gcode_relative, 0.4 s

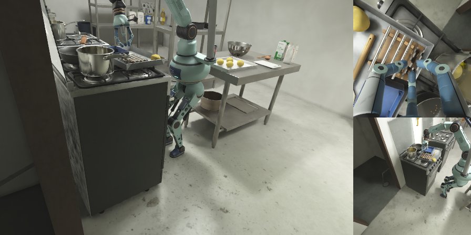R 528 143 1048, -3 35 -94, 99 11 1, 24, tips 0 -20 147, 17 10 147, -17 10 147. Base. Camera 1078 1317 1314, -56 -67 -49, -80 60 10

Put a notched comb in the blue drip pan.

G91 G1 X4.6 Y4.0 Z-4.1 A0.0 B0.0 C0.0 S24.7
